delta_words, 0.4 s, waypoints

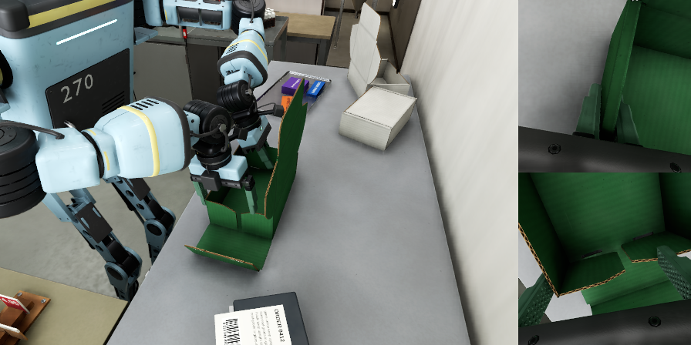R -64 523 502, 15 99 -3, 92 -15 -36, 110. L 36 568 703, 44 89 -14, -30 0 -95, 10. Base. Camera 600, 1 65 76, 100 -1 0

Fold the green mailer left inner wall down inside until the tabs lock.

R left 3 down 9 tipaway 1 tipleft 2 close 1 L right 3 down 28 close 1 B500500500
